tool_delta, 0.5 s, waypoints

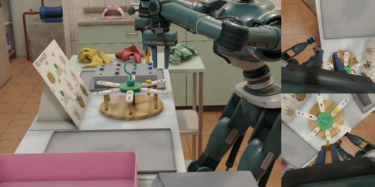R 14 420 1811, -1 100 1, 50 -1 86, 17. L 59 438 1605, 0 100 0, -95 0 30, 30. Base. Camera 697, -1 32 95, 100 3 0

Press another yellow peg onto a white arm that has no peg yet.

R498499589500500500483 L500500500500500500500 B500500500
